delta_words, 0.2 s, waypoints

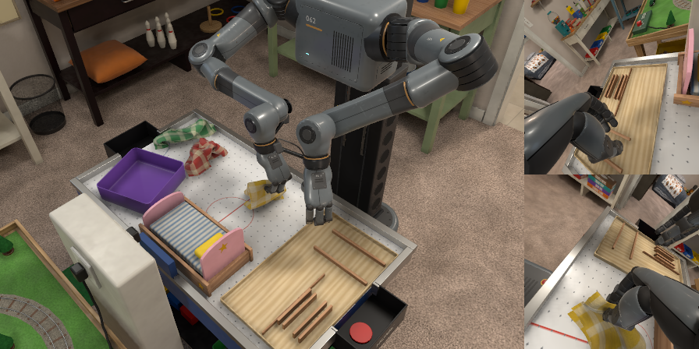R -3 983 992, -19 94 29, 53 35 -77, 0, tips 16 36 124, 24 52 125, 6 52 126, -13 48 121. L 86 920 821, -2 98 21, -12 -21 97, 24, tips 17 -26 124, 25 -67 125, 6 -67 125, -14 -68 121. Base. Camera 1070, -3 69 72, 100 4 0

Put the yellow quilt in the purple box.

R left 22 up 52 away 32 tipaway 2 cw 3 tipleft 1t504529488i498482492m500490495r500500500 L near 1 open 1t500500500i500500500m500500500r500500500 B500500500
